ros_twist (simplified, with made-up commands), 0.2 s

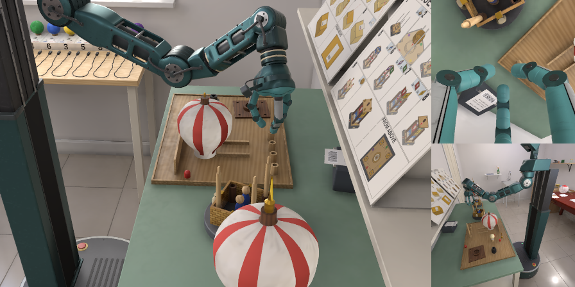R 617 -207 239, 1 2 -100, -21 98 1, 26, tips 0 -21 152, 18 11 153, -18 11 153. Base. Camera 504 -1227 838, -2 84 -54, 100 3 1

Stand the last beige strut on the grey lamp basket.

twist: {linear: {x: 0.036, y: 0.246, z: -0.008}, angular: {x: -0.01, y: -0.02, z: 0.17}}
gripper: {position: 0.026}
thumb: {thumb_x: 0.000, thumb_y: 0.000, thumb_z: 0.000}
index: {index_x: 0.000, index_y: 0.000, index_z: 0.000}
middle: {middle_x: 0.000, middle_y: 0.000, middle_z: 0.000}
cmd_vel: {linear: {x: 0.000, y: 0.000}, angular: {z: 0.00}}
